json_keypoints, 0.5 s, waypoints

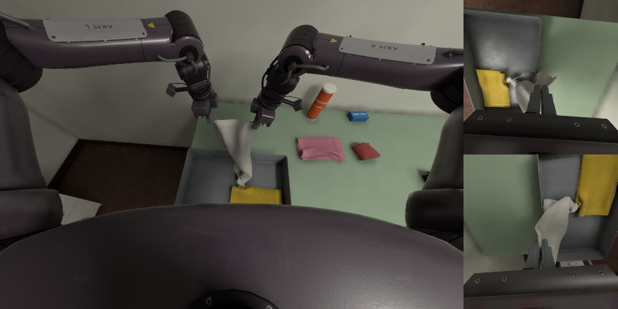R 492 -89 306, 6 20 -98, -99 10 -4, 3. L 509 80 318, 3 -10 -99, 99 -10 4, 2. Base. Head 0 62. Camera 121 -1 772, 47 0 -88, 0 -100 0
{"right": {"points": [485.5, -113.4, 423.4, 503.7, -90.1, 306.5, 480.8, -87.7, 305.7]}, "left": {"points": [506.0, 92.8, 436.8, 520.4, 79.2, 317.9, 498.2, 81.4, 317.1]}, "base": [0.0, 0.0, 0.000], "head": [0.001, 1.082]}

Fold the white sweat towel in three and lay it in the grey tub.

{"right": {"points": [499.0, -143.9, 423.6, 516.8, -120.6, 306.8, 496.8, -118.3, 306.0]}, "left": {"points": [523.2, 62.2, 437.0, 536.1, 48.5, 318.1, 516.2, 50.7, 317.4]}, "base": [-15.2, 22.0, 0.016]}
